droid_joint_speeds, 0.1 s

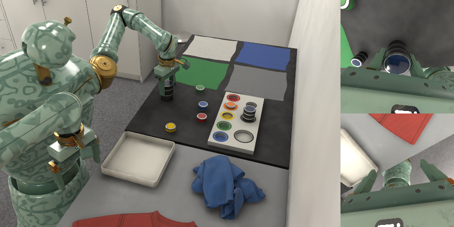R joints 142 35 -87 119 -100 117 -133, 451 -112 913, 0 0 -100, 0 -100 0, 110. L joints 83 127 -53 138 141 -100 46, 313 453 826, -1 0 -100, 0 -100 0, 56. Torso joints 82. Base. Camera 994 -426 1553, -48 63 -61, 80 60 0

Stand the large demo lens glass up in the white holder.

[0.00, 0.02, 0.01, 0.01, 0.00, 0.00, 0.00, 0.00, -0.13, 0.09, 0.37, -0.08, 0.35, -0.16, 0.00, 0.52, 0.000, 0.000, 0.000, 0.00]
